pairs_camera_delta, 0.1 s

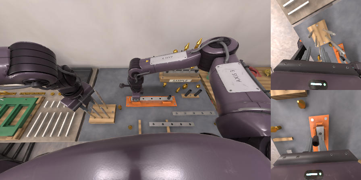R 5 59 649, 0 56 83, -1 -83 56, 20. L -230 77 448, 0 55 83, 50 -72 48, 34. Base. Camera 1521, 0 -55 -83

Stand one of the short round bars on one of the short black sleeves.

R: position x=-7 y=-19 z=+2 rotation rx=+0.2 ry=+0.0 rz=+0.0 grip=-19 | L: position x=+0 y=+0 z=+0 | base forward=+0 left=+0 turn_left=+0.0
